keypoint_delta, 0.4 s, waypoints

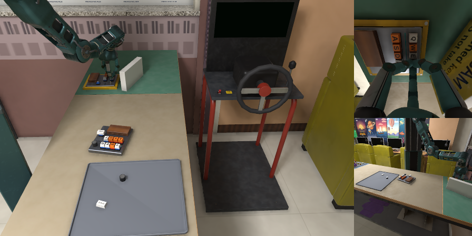R -347 644 1286, 1 100 1, 89 0 -46, 0, tips 0 -8 153, 5 3 152, -8 5 153. Base. Camera 1495, 0 58 81, 100 -1 0

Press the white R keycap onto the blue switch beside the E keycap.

R500504501496501500504500496t500514493i486492491m517490489 B501500500
